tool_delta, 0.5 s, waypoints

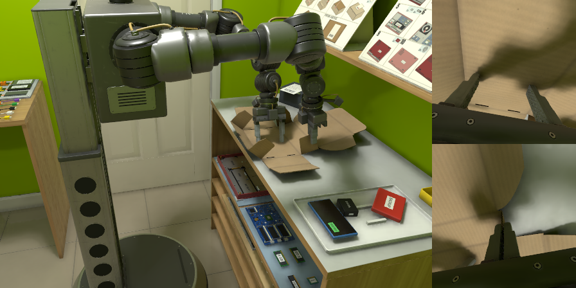R 340 575 1059, 17 98 4, 23 0 -97, 3. L 206 616 1127, 8 94 -34, 97 0 23, 79. Base. Camera 633, 1 49 87, 100 -1 0

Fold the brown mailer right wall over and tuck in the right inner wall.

R436501487500520499502 L505499511500501499501 B500500500
